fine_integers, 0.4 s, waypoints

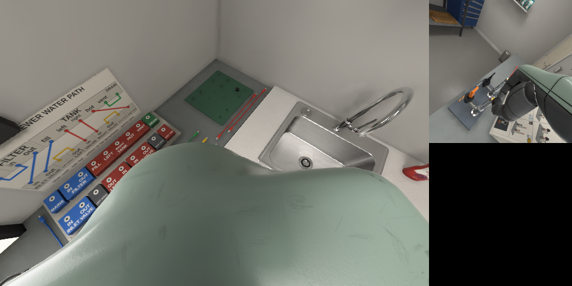R -87 779 1137, 0 0 -100, -71 70 0, 9, tips 21 37 149, 21 75 150, 8 54 76, -14 52 67. Base. Camera 86 -19 1639, 38 -14 -91, -34 -94 0
-8691,77910,113657,12112,-28981,3,873,2138,3679,14871,2075,7540,15000,838,5384,7601,-1393,5158,6735,0,0,0

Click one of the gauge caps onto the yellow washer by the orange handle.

-10121,79020,112587,12533,-28815,-36,0,2141,4778,14572,2191,6549,14734,834,5263,7620,-1391,5162,6727,2,-1,-9
